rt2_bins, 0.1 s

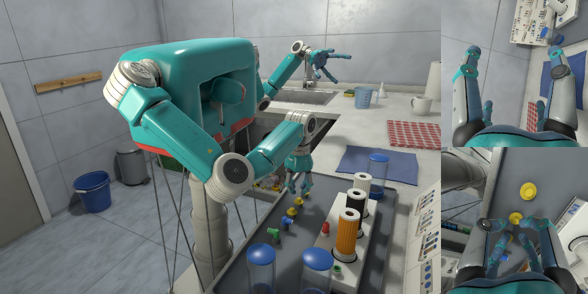R 340 33 72, 1 2 -100, 93 -37 0, 25, tips 0 -20 123, 19 0 122, 0 19 123, -19 0 123. L 299 500 361, 83 -52 -23, -56 -72 -41, 126, tips 0 73 123, 73 0 123, 0 -73 123, -73 0 123. Base. Camera 603 -714 566, -54 74 -40, 82 56 -7

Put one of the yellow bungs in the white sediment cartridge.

0 128 128 126 128 128 128 202 128 128 128 128 128 128 128 128 128 128 128 128 128 128 128 128 128 128 0 128 128 128 128 128 128 128 128 128 128 128 128 128 128 128
